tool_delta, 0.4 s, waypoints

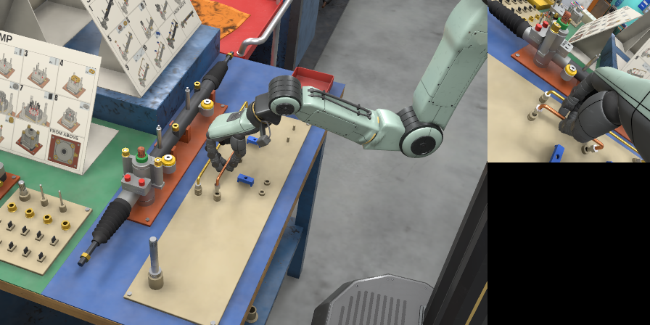R 8 1051 1135, 0 100 0, -94 0 35, 3, tips 19 45 149, 31 66 150, 9 66 150, -14 51 68. Camera 2034, 3 68 74, 100 -5 0

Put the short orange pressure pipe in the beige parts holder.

R498500505500504499497t501510497i499496499m499495497r500499501
